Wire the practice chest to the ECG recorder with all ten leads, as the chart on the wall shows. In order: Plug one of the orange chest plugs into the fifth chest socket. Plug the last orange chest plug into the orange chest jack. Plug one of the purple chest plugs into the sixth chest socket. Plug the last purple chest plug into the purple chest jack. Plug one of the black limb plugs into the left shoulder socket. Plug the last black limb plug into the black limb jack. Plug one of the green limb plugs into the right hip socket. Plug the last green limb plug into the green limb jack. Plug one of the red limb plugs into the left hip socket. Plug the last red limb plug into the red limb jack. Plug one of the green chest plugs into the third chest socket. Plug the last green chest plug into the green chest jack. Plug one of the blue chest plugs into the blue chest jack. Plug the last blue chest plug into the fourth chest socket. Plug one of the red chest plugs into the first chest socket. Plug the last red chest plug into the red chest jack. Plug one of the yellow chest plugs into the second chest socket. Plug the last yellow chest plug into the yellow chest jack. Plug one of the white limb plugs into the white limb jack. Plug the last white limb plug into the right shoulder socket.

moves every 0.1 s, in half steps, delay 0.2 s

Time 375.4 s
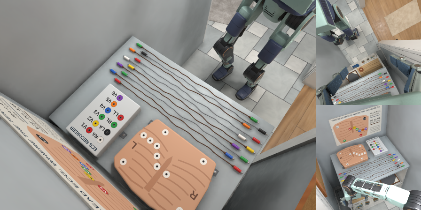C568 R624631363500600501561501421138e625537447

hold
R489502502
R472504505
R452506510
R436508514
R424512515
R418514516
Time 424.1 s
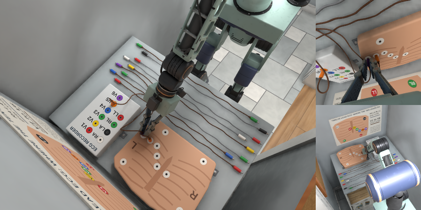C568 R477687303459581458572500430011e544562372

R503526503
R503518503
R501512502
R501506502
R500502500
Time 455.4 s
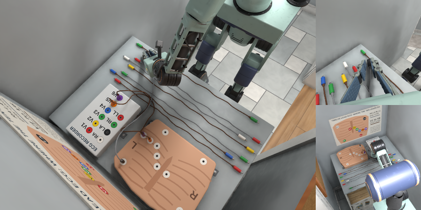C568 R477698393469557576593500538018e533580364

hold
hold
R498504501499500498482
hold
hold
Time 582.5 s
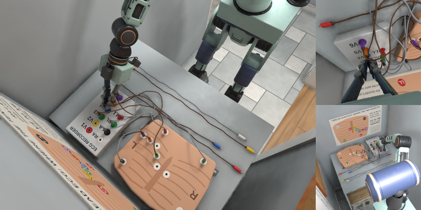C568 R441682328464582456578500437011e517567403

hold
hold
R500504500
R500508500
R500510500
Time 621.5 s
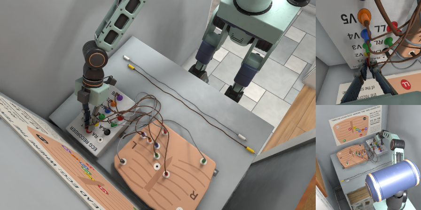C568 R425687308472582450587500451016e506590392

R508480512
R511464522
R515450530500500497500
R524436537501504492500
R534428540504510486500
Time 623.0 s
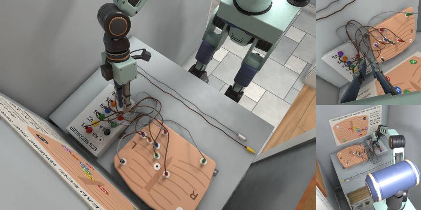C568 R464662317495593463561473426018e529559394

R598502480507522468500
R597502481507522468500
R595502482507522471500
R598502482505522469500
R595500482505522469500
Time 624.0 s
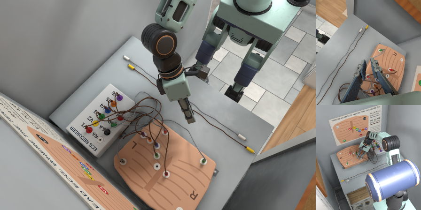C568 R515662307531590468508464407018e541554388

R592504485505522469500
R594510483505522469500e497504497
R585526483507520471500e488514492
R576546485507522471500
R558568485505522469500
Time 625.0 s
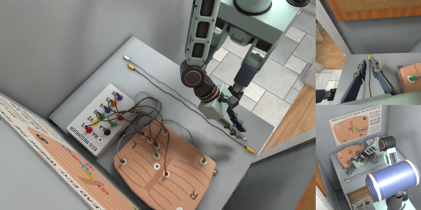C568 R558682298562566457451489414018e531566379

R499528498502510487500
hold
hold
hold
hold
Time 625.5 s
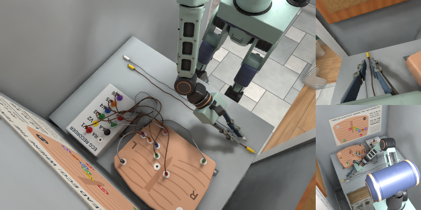C568 R558693297566557451440500420018e521579377

R518504487500502500500
R535506476
R541512471500502500500
R535514473
R529518478500502500500
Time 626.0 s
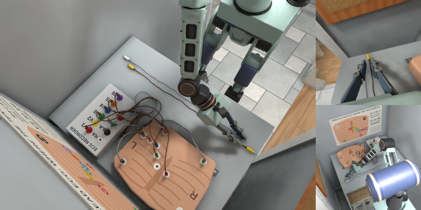C568 R562694295565557450439500420018e522579376

R523522483
R513520491500502500500
R505514496
R502508499
hold
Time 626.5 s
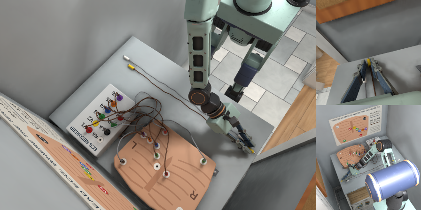C568 R569699289565557450439500421018e522584371

hold
R500504500501500502491
R500504500501500502491
R500504500500500500492
R501502502500500500488
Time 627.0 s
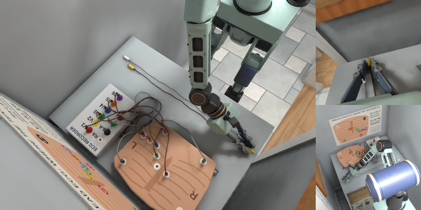C568 R569699289564557449438500422014e522585371

hold
hold
hold
hold
R497494500
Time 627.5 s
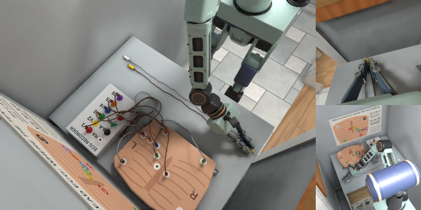C568 R569700289564557449438500422010e522585371

R494480500501498502500
R490460498501496507500
R486442496502494514500
R485428495504488523500
R481418493506484529500
R477414491506484532500
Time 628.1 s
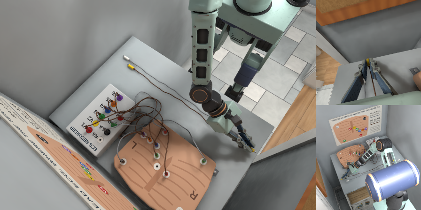C568 R567692289562561451440497420010e527576372

R470412489504484533500
R460418490504482533500
R450428487504482533500
R440440485506484535500
R432454485506484535500
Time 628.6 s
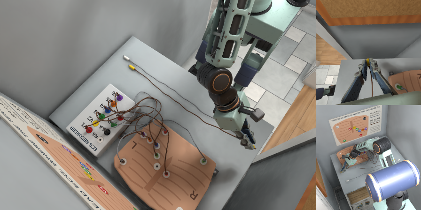C568 R559669287548580463456485412010e549557376

R425472483504484533500
R418486483504484533500
R416496485506484535500
R418500483506484535500
R419500485506484535500
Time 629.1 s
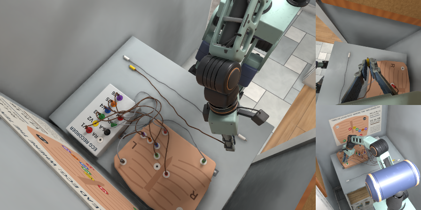C568 R540658283525593473476479405010e555555374

R419502485503484534500
R419502485503484534500
R419502485504484533500
R416506485506482535500
R419514485504482536500
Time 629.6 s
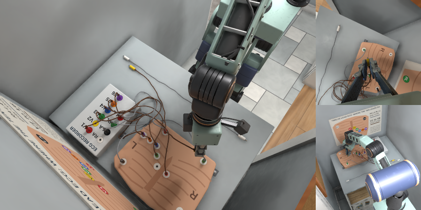C568 R517658279499598480498480402010e556561367

R426530487503484534500
R434550488503484534500
R450566487504484536500
R468574490504484536500
R484572493504484533500
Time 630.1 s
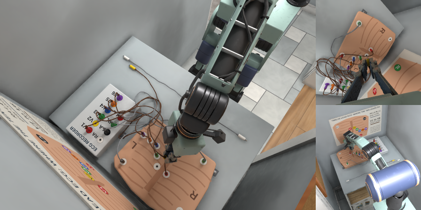C568 R496664275471594482519487403010e557568359

R490560495503486529500
R495546497503490521500
R497532500502494514500
R498520501501496507500
R500510500
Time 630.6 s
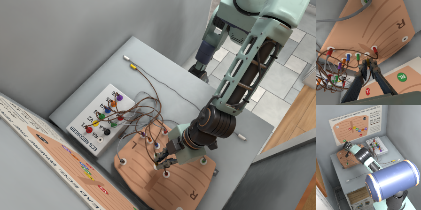C568 R490679273450584480533498406010e567576350

R500504500
hold
hold
hold
hold
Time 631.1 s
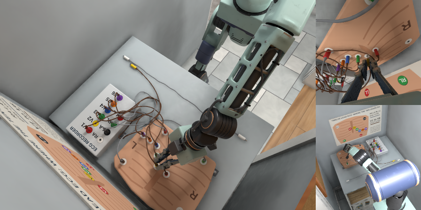C568 R490683273447582479536500407010e569578349

hold
R498504501
R498508501
R498512501
R500512500
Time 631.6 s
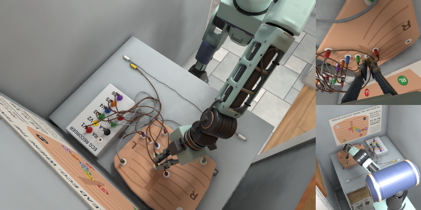C568 R490683273447582479536500407010e569578349

R500514500
R501516502
R501520502
R503522503
R504526502
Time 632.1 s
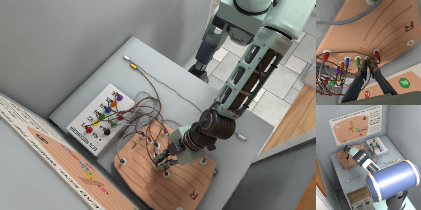C568 R490686273446582479536499407010e569579348

R504528502
hold
hold
R501512502
R501506502
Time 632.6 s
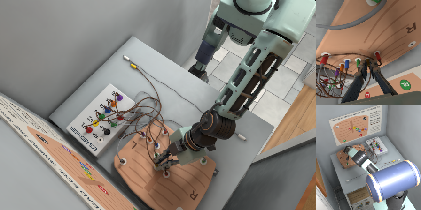C568 R490687273445581478536499407010e570581347

R498502501
R498498501
hold
hold
R500498500501500502510
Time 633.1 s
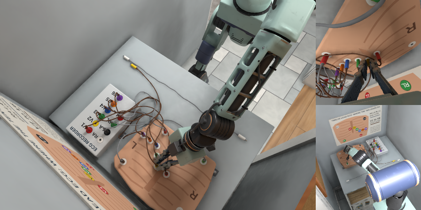C568 R490687273447582479536500407010e569580347

R500498500501500502507
hold
hold
R506494500
R514482504
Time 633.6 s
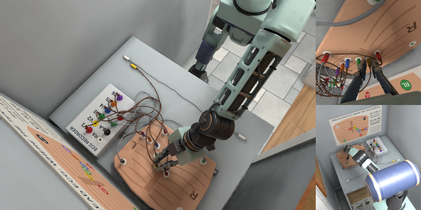C568 R489687273446582480536500407017e569580347

R522466507
R530452511502498499500
R534446516506496498500
R536442517513490497500
R532444522520484496500
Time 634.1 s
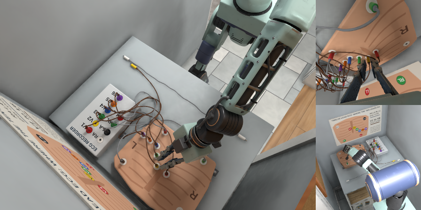C568 R494680275447582479537500407018e572574350

R523446533526480494500
R514454544528478492500
R503464556529476494500
R493478563530476493500
R486488567530476493500
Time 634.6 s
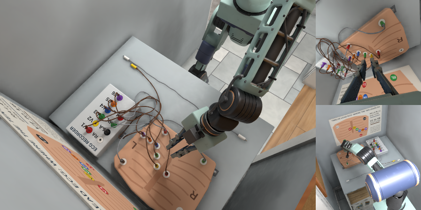C568 R501667281452587486549513414018e571563360

R478496566528478492500
R476498565529478494500
R476500565530476493500
R475502563530476493500
R475502563528478492500
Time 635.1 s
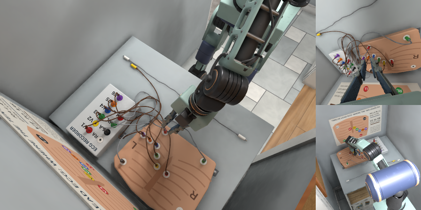C568 R498662300460592501569531435018e564558367

R477500562528478492500
R475500563529476494500
R475502560529478494500
R477502562529478494500
R477502562529476494500
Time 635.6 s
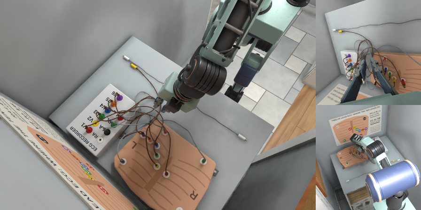C568 R491662317465592518584540462018e558557370

R477500562529476494500
R477502562529478494500
R477502559527478495500
R480502559527478495500
R478502561529476494500
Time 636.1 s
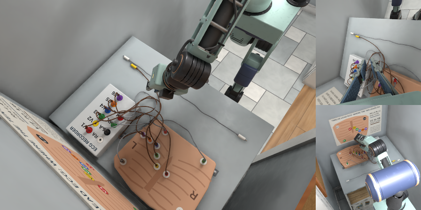C568 R485662334465587534591540493018e554557372

R477504562529476494500
R478512558528478492500
R478520558529476494500
R479530549529476494500
R484540543528478492500
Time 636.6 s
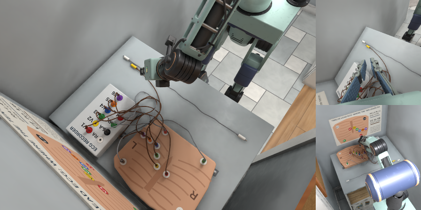C568 R479664351461579548592531523018e552558372

R483552536529478494500
R485560529529476494500
R490564516526476494500
R492564509526476494500
R495558507525478495500
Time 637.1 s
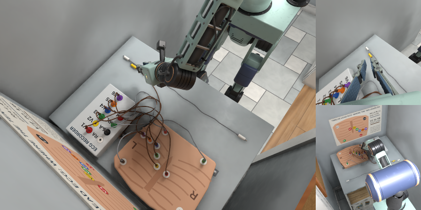C568 R474676362454567559586515549018e548566365

R497546503520484496500
R498528501510490497500
R500512500
R501502502500498500500
hold
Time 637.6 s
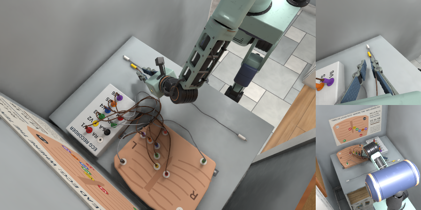C568 R472689364447557563576500564018e546578356

hold
R490506516500496500500
R482512534500492500500
R477514541500490500500
R476514539500490500500
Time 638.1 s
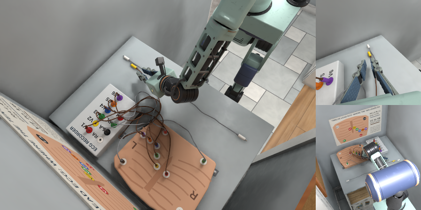C568 R472690365446557562575500566018e546578356

R477518535500490500500e488498508
R476520536500490500500
R481522530500490500500
R486522520500490500500
R491520511
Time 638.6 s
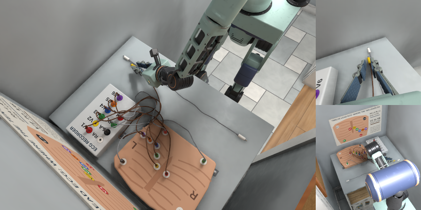C568 R465694375440557556569500573018e544578358

R494516505
R498508501498498501500
R498508501
R498508501499500498500
hold
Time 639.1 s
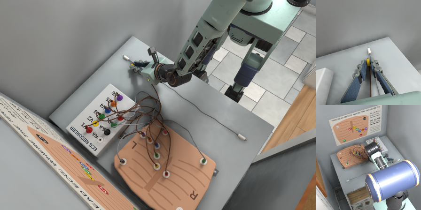C568 R463698378437557553565500576018e543580357

hold
R498508501499500498483
hold
hold
hold
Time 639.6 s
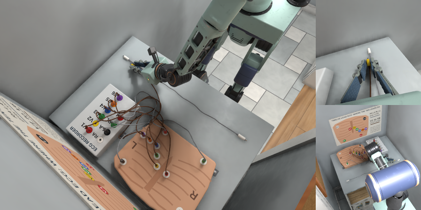C568 R463698378438557553565500576017e543580357

hold
hold
R497504497
R495492494497500500500
R494474490494502500500
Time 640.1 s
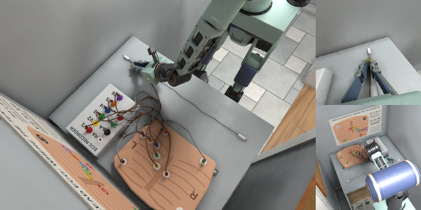C568 R463698379438557554565499576011e543580357

R492452488489508499500
R493436485483512499500
R490432485477516498500
R489432483472520498500
R487432482471522496500
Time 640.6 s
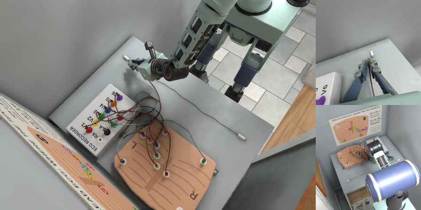C568 R462691377440561552568504573011e543571363

R486434480471522496500
R485440476471520496500
R483442470469520498500
R481446466470522499500
R478450461471522496500
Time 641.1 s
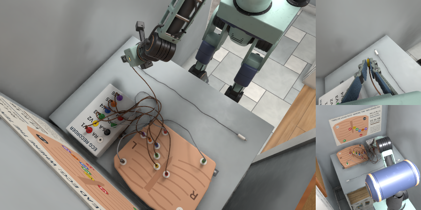C568 R458671371452577543582521554011e543557379

R475460455471520496500
R476468450469520498500
R475478445469522498500
R473488444469522498500
R472498445469520498500
